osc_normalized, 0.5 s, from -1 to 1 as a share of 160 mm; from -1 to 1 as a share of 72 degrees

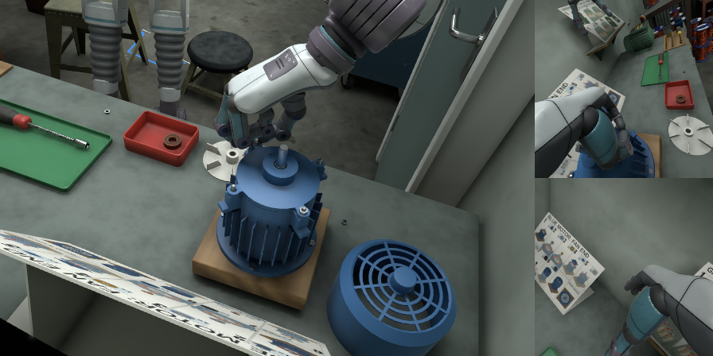R 682 -70 365, 0 0 -100, 100 0 0, 119, tips 21 -14 152, 30 130 154, 6 130 155. L 631 349 177, -1 1 -100, -34 94 2, 0, tips 28 -45 134, 27 -72 136, 9 -55 79. Base. Camera 1102 328 621, -68 6 -73, -4 99 12

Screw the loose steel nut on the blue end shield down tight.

[0.000, 0.000, 0.000, 0.000, 0.000, 0.000, -1.00, 0.000, 0.000, 0.000, 0.000, 0.000, 0.000, 0.000, 0.000, 0.000, 0.000, 0.000, 0.000, 0.000, 0.000, 0.000, 0.94, -0.015, 0.016, 0.000, -0.005, -0.017, 0.000, 0.000, 0.003, 0.038, 0.000, 0.000, 0.000]
